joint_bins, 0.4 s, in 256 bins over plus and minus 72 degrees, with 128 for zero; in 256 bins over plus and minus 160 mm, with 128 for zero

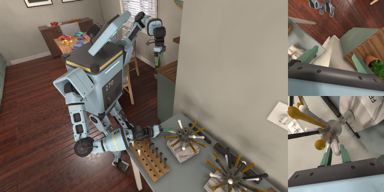R joints 35 38 -43 102 24 -16 -46, 563 -138 975, 80 57 -18, -37 23 -90, 27. L joints -12 128 40 120 126 -82 48, 341 291 1216, 0 0 -100, 0 100 0, 110. Torso joints 508. Base. Camera 678 -714 1742, -34 69 -64, 92 39 -6

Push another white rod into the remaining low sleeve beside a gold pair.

123 133 131 135 128 127 130 62 128 128 128 128 128 128 128 255 128 128 128 128
